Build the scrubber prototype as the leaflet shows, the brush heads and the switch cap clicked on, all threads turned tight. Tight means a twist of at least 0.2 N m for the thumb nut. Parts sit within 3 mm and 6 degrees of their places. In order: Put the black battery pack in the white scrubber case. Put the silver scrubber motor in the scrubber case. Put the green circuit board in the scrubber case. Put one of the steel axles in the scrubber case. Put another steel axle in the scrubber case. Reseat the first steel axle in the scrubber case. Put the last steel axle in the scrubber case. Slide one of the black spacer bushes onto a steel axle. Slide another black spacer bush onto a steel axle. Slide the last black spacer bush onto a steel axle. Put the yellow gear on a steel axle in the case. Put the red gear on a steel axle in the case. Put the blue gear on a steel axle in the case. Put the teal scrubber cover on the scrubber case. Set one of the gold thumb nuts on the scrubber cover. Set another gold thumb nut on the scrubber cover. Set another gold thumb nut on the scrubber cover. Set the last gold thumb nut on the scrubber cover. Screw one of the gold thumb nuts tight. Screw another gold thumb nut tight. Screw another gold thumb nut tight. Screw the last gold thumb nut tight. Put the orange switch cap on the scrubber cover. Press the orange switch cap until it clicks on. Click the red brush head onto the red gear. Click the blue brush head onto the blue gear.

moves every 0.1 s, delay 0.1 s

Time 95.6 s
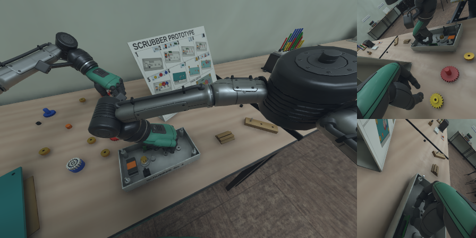C546 R491587304500600500593500536000t517538606i519554608m506544564r490542557l478541552e548522288 L441572341507599493404508526001t515465624i516441625m506457574r490460566l479461559e401533274 E500526

R510505508t501504498i500496498e505490499
R505508504e501495499
R502508502
R501505500
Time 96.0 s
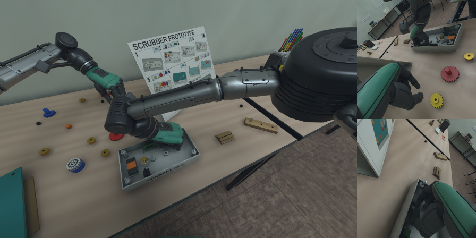C546 R495590307500600500593500536000t518538606i519554608m506544564r490542557l478541552e551518287 L441572341507599493404508526001t515465624i516441625m506457574r490460566l479461559e401533274 E500526

hold
hold
R500501500t501502499i501497498
Rt500501500i500499500
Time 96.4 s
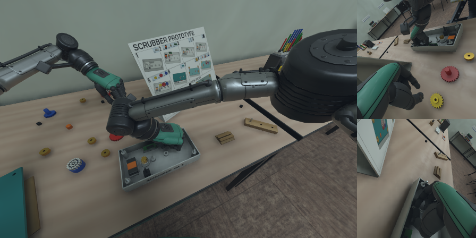C546 R495591307500600500593500536000t518538606i519554608m506544564r490542557l478541552e551518287 L441572341507599493404508526001t515465624i516441625m506457574r490460566l479461559e401533274 E500526

Rt500499500i500501500
R500500500t500499500i500502500
Rt500498500i500503500
R500499500t500497500i499503501
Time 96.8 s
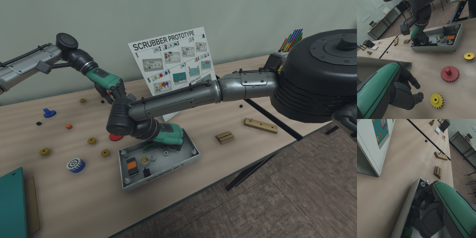C546 R495591307500600500593500536000t518537606i519555607m506544564r490542557l478541552e551518287 L441572341507599493404508526001t515465624i516441625m506457574r490460566l479461559e401533274 E500526

R500498500t500494501i499508501m500500502r500500501l500499501
R500496499i498510500m500499505r500500502l500499504
R501496496t500497500i499506499m500499507r500498506
R503497494t500499500i500502500m500500506r500499505e501492499
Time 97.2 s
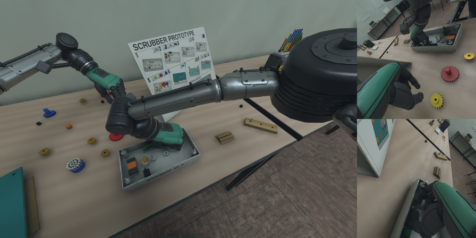C546 R495590307500600500593500536008t518531606i518564608m506544568r490542559l478540555e551518287 L441572341507599493404508526001t515465624i516441625m506457574r490460566l479461559e401533274 E500526

R504498492i500499500m500500504l500500502e501488498
R504499492m500500503r500500502e500490498
Rr500500502l500500502e501495499
R501500498r500500502
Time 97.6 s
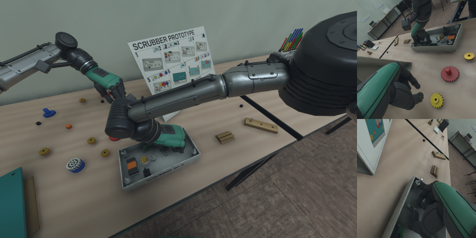C546 R496589304500600500593500536008t518531606i518564608m507543574r490541564l478540557e551514287 L441572341507600493404508526001t515465624i516441625m506457574r490460566l479461559e401533274 E500526

Rr500500502
Rl501499502
hold
R499501499l501499501
R498503499
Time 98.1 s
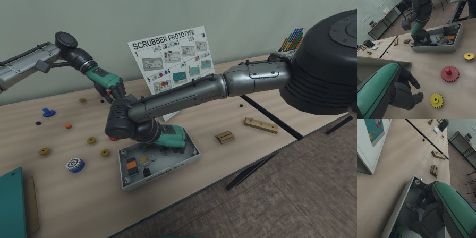C546 R496589304500600500593500536008t518531606i518564608m507543574r490540566l479539560e551514287 L441572341507600493404508526001t515465624i516441625m506457574r490460566l479461559e401533274 E500526

R498504499
R500503499
hold
R500501500
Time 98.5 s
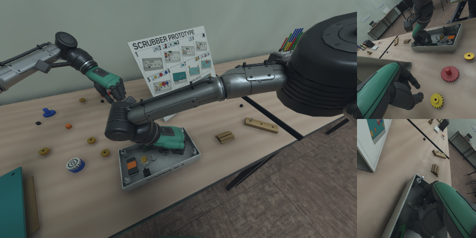C546 R496590303500600500593500536008t518531606i518563607m507543574r490540566l479539560e551515287 L441572341507599493404508526001t515465624i516441625m506457574r490460566l479461559e401533274 E500526

hold
R500500500
hold
R500501500i500501501
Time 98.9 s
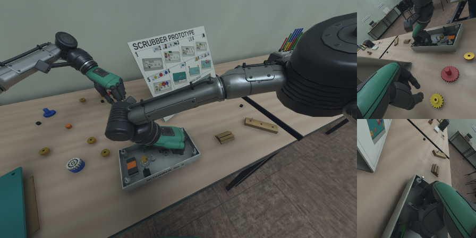C546 R496590303500600500593500536008t518531606i518563607m507543574r490540566l479539560e551515287 L441572341507599493404508526001t515465624i516441625m506457574r490460566l479461559e401533274 E500526

hold
hold
hold
hold
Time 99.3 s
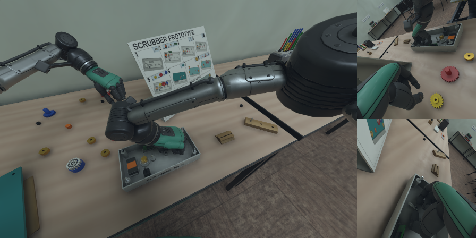C546 R496590304500600500593500536008t518531606i518563607m507543574r490540566l479539560e551515287 L441572341507600493404508526001t515465624i516441625m506457574r490460566l479461559e401533274 E500526

Rt500505500i500496501
hold
Ri500496501
Ri501495500
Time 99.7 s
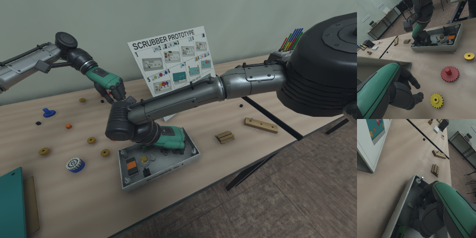C546 R496590304500600501593500536003t518535606i518561608m507543574r490540566l479539560e551515287 L441572341507600493404508526001t515465624i516441625m506457574r490460566l479461559e401533274 E500526

Rt500501500i501495500
Rt500501500i501495500
Rt500502500i500495500
R499502499t500502500i500495500
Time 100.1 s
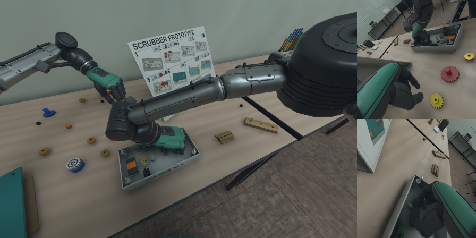C546 R496590304500600501593500536000t518536606i519557608m507543574r490540566l479539560e551515287 L441572341507600493404508526001t515465624i516441625m506457574r490460566l479461559e401533274 E500526

Rt500503500i500495500
Ri501495500
Rt500499500i500499500
Rt500501498i500497498m500500499r500500499l500500499
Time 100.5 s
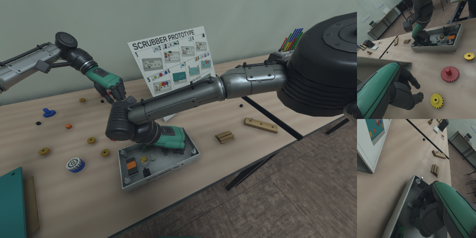C546 R496590304500600501593500536000t518538607i519555609m507543574r490540566l479539560e551515287 L441572341507600493404508526001t515465624i516441625m506457574r490460566l479461559e401533274 E500526

Rt501503497i501496497m500500497r500500497l500500497
hold
Rt500503499m500500497r500500497l501500497
Rm500500497r500500497
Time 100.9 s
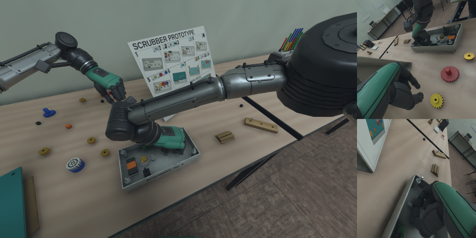C546 R496590304500600501593500536000t518538605i519555607m507543571r490540563l479539557e551515287 L441572341507600493404508526001t515465624i516441625m506457574r490460566l479461559e401533274 E500526

Rm500500497l501501498
Rm500500497r500500497l500500498
hold
R499499499i500496499m500500497r499501498l500501498
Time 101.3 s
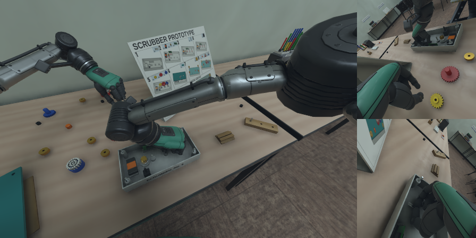C546 R496590304500600501593500536000t518538606i519555607m507544567r491540560l479539554e551515287 L441572341507600493404508526001t515465624i516441625m506457574r490460566l479461559e401533274 E500526

R499495499
R500492500
R500490500m500501499r500501499l500501499
R500489500e500492498
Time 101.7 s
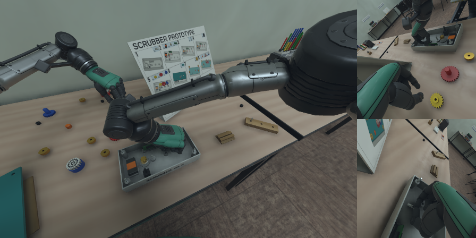C546 R496588303500600500593500536000t518538606i519554608m507544565r490541559l479541553e551514287 L441572341507599493404508526001t515465624i516441625m506457574r490460566l479461559e401533274 E500526

R500488500e499488497
R500480500e498479494
R501470500e500474492
R500467500e500469489 Le500498500
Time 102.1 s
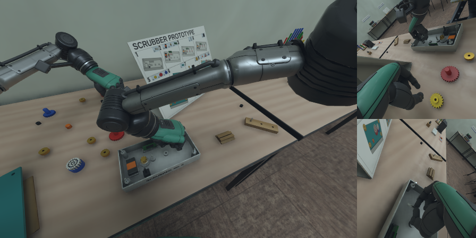C546 R496581303500600500593500536000t518538606i519554608m507544564r490542558l478541552e551509285 L441572341507599492404508526001t515465624i516441625m506457574r490460566l479461559e401533274 E500526

R500475499e499475490
R500484499e500484493
R500490500e500489495
R500495500e499492496
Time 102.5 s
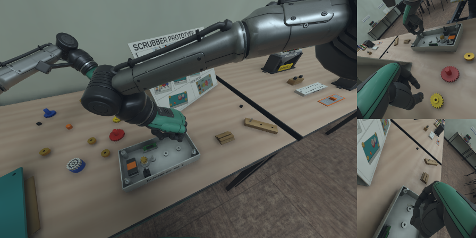C546 R496572303500600500593500536000t518538606i519554608m507544564r490542558l478541552e551499282 L441572341507599493404508526001t515465624i516441625m506457574r490460566l479461559e401533274 E500526

R500497500e497491495
hold
hold
hold
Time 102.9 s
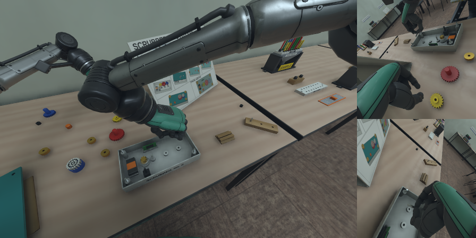C546 R496571303500600500593500536000t518538606i519554608m507544564r490542558l478541552e550495280 L441572341507599493404508526001t515465624i516441625m506457574r490460566l479461559e401532274 E500526

hold
R500496502501496505500
R500491504503491511500
R500489504504489514500
R500489504504489514500
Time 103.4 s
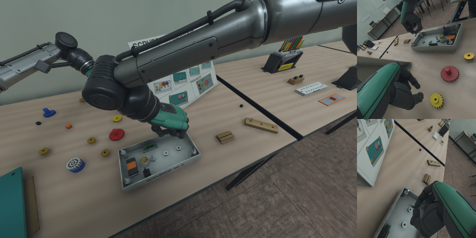C546 R495569304493600502591506542000t518538606i519554608m507544564r490542558l478541552e555494279 L441572341507599493404509526001t515465624i516441625m506457574r490460566l479461559e401532274 E500526

R499489505503489513500
R499489505503489513500
R500490505503490513500
R500490505504490514500e531501493
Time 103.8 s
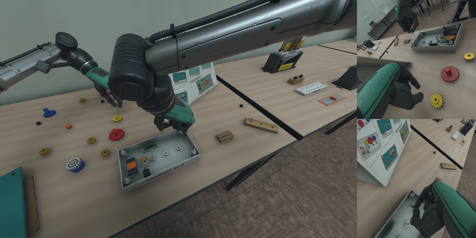C546 R494565307473596504580520556000t518538606i519554608m507544564r490542558l478541552e568493278 L441572341507599493404508526001t515465624i516441625m506457574r490460566l479461559e401532274 E500526

R500490505504489514500
R499490505504489513500
R499491505503489513500
R500490506503489514500
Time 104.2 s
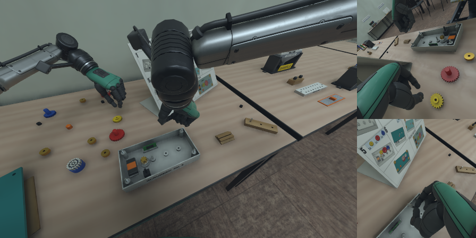C546 R493561309454589503565531569000t518538606i519554608m507544564r490542558l478541552e581495275 L441572341507599493404508526001t515465624i516441625m506457574r490460566l479461559e401533274 E500526

R500490506504489514500
R500491506504490513500
R499491506503490513500
R498491506503489514500
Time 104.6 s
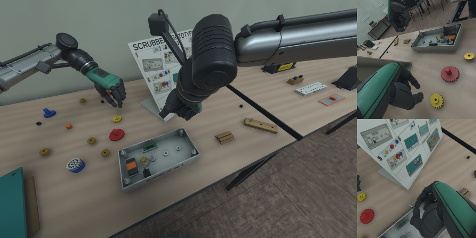C546 R492556311438578499546538580000t518538606i519554608m507544564r490542558l478541552e593501272 L441572341507599493404508526001t515465624i516441625m506457574r490460566l479461559e401533274 E500526

R498490506504489514500e523515490
R499491506504489514500e520515490
R499491505503489513500e518514491
R499492506503489513500t501503499i501496497r500501499
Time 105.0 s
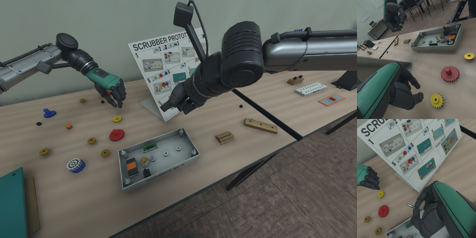C546 R491552314425565491525541588000t518538606i519554608m507544564r490542558l478541552e602508268 L441572341507600493404508526001t515465624i516441625m506457574r490460566l479461559e401533274 E500526

R498490507503489514500
R499491506503490514500
R499491506504490514500
R498491506504490513500
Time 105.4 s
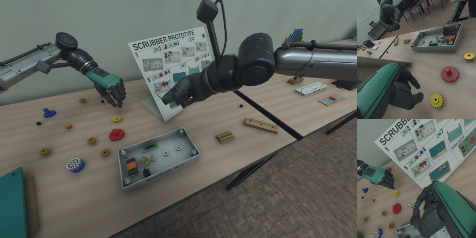C546 R490548316416550481502539592000t518538606i519554608m507544564r490543557l478541552e608515266 L441572341507600493404508526001t515465624i516441625m506457574r490460566l479461559e401532274 E500526

R499494504502493508500
R500498502
hold
hold
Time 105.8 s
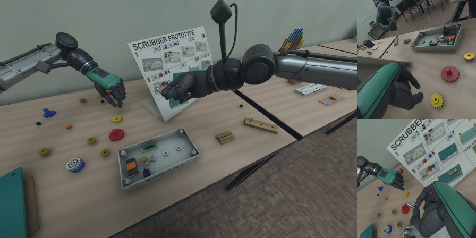C546 R489545317412541474489536593000t518538606i519554608m507544564r490543557l478541552e609520265 L441572341507599493404508526001t515465624i516441625m506457574r490460566l479461559e401532274 E500526

L512487494497495495500t500504500i499496500
L524474488493491490500t500508500i499491500
L528467484492489487500
L528468484492488487500
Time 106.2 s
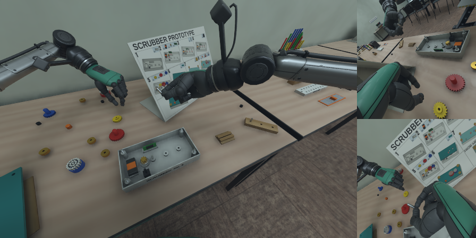C546 R489545317412541474489536593000t518538606i519554608m507544564r490543557l478541552e609520265 L446567338514598489403516519007t515469624i515438625m507457574r490460566l479461559e399533272 E500526

L528469485492488486500
L528469485491489486500
L528469484491489486500
L528469484492488487500e486499485
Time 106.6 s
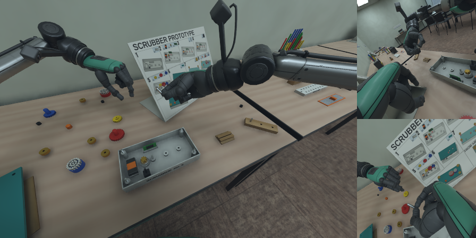C546 R489545317412541474489536593000t518538606i519554608m507544564r490543557l478541552e609520265 L459553332535592482406535500013t515473624i515433625m507457574r490460566l479461559e394534267 E500526

L528469484492488487500
L528469484492489487500
L528471484492489486500e491508488
L527472485493489487500e493511489
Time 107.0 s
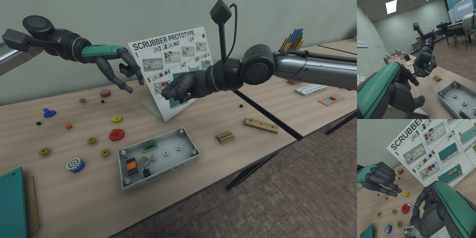C546 R489545317412541474489536593000t518538606i519554608m507544564r490543557l478541552e609520265 L472540325554581479416551480013t515473624i515433625m507457574r490460566l479461559e389534262 E500526

L517482490495493492500
hold
hold
hold
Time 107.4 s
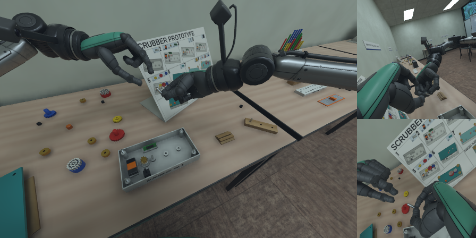C546 R489545317412541474489536593000t518538606i519554608m507544564r490543557l478541552e609520265 L479532321565573479425558468013t515473624i515433625m507457574r490460566l479461559e387537259 E500526

hold
hold
L504503499
L507507498
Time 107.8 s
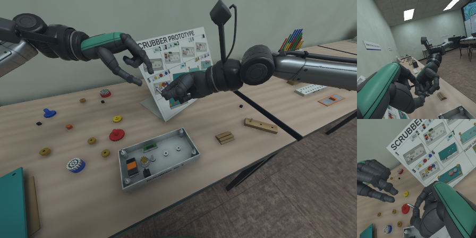C546 R489545317412541474489536593000t518538606i519554608m507544564r490543557l478541552e609520265 L479532321566573479425558468013t515473624i515433625m507457574r490460566l479461559e387537259 E500526

L508509497
L508509497
L508508497
L508508497
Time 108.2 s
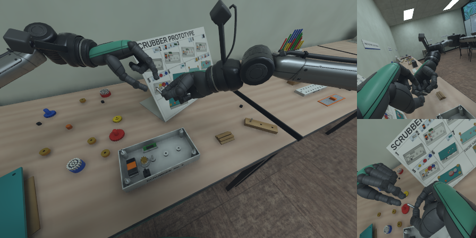C546 R489545317412541474489536593000t518538606i519554608m507544564r490543557l478541552e609520265 L483536320565573479425558468013t515473624i515433625m507457574r490460566l479461559e387538259 E500526

hold
hold
L500499500
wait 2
L500502499500500499500
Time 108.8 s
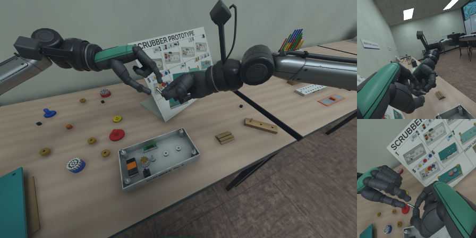C546 R489545317412541474489536593000t518538606i519554608m507544564r490543557l478541552e609520265 L485538320565573479425558469013t515473624i515433625m507457574r490460566l479461559e387539259 E500526

L500504499499500499500
L500506500499501499500
L501506500499501499500
L501506500499501499500
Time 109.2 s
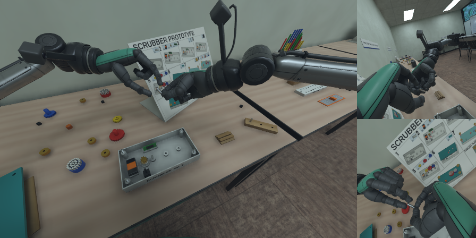C546 R489545317412541474489536593000t518538606i519554608m507544564r490543557l478541552e609520265 L485540319566572478426559469013t515473624i515433625m507457574r490460566l479461559e387540259 E500526

L501505499
L500505499499501500500e502507501
L500505499499501499500e502509501
L500504500499500499500e502506501
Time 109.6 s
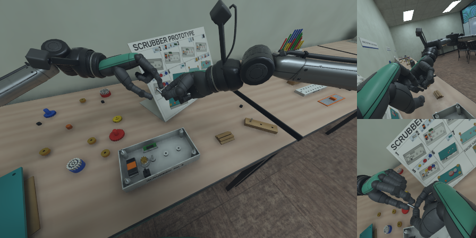C546 R489545317412541474489536593000t518538606i519554608m507544564r490543557l478541552e609520265 L485542319567571476426559468013t515473624i515433625m507457574r490460566l479461559e388542259 E500526

hold
hold
hold
Lt500498500i500502500
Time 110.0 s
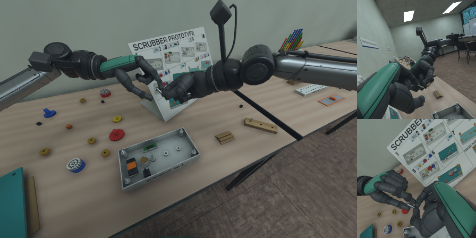C546 R489545317412541474489536593000t518538606i519554608m507544564r490543557l478541552e609520265 L485543319567570476426560468013t515473624i515433625m507457574r490460566l479461559e388544259 E500526

Lt500496500i500504500
Lt500496500i500504500
Lt500496500i500505500
Lt500497500i501505500
Lt500497500i500499500
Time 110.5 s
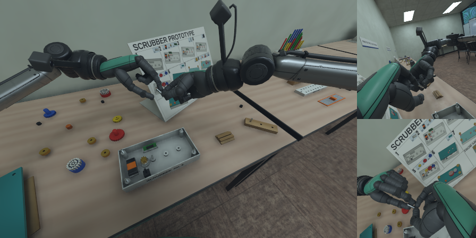C546 R489545317412541474489536593000t518538606i519554608m507544564r490543557l478541552e609520265 L485543319567570476426560468007t515469624i515436626m507457574r490460566l479461559e388544259 E500526

Lt500497500i500499499
Lt500497501i500499500
Lt500497500
Lt500496500i500499500
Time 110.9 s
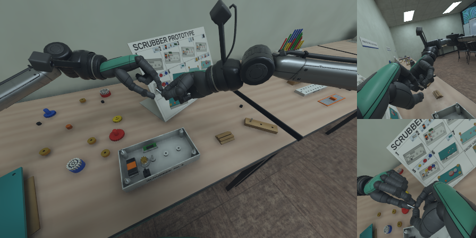C546 R489545317412541474489536593000t518538606i519554608m507544564r490543557l478541552e609520265 L485543319567570476426560468004t515465625i515436625m507457574r490460566l479461559e388544259 E500526

Lt500495500
hold
Lt500495500
Lt500497499i500503500
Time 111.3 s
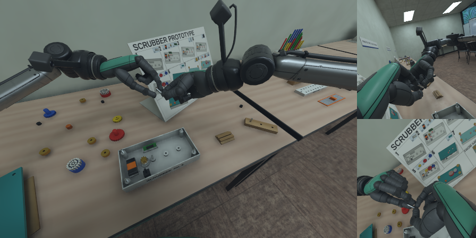C546 R489545317412541474489536593000t518538606i519554608m507544564r490543557l478541552e609520265 L485543319567570476426560468000t515460625i515435625m507457574r490460566l479461559e388544259 E500526

Li500504500m500500498r500500498l500500499
Lt500499499l500500498
Li500503499m500500498r500500498
Lt500499500m500500498r500500498
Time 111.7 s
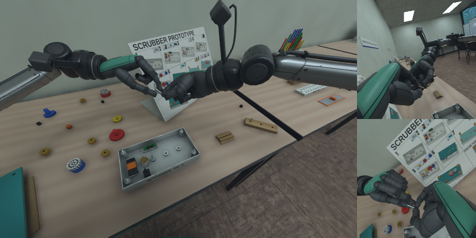C546 R489545317412541474489536593000t518538606i519554608m507544564r490543557l478541552e609520265 L485543319567570476426560468000t515457624i515437626m507457572r490460564l479461558e388544259 E500526

hold
hold
Li500501500l500499499
hold
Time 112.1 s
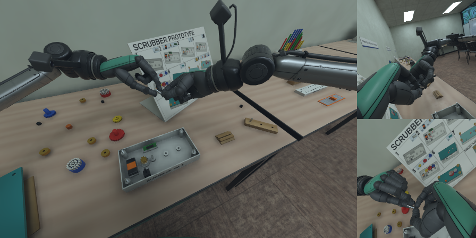C546 R489545317412541474489536593000t518538606i519554608m507544564r490543557l478541552e609520265 L485543319567570476426560468000t515456624i515439625m507457570r490460563l479461557e388544259 E500526

hold
Li500501500
hold
Lt500499500
hold
Li500501500
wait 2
